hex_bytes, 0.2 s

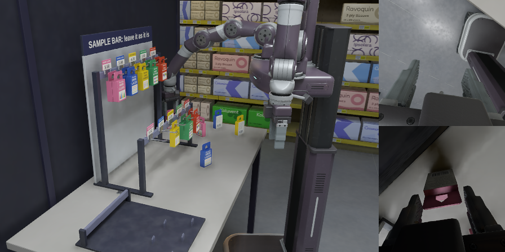R -101 588 1815, 1 100 0, 78 -1 62, 64. L 277 411 990, 0 100 0, 1 0 100, 66. Base. Camera 1480, 0 35 94, 100 -1 0

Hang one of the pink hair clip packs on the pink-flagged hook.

80480387B8108017FC5AF8008008008008008004CB800800800
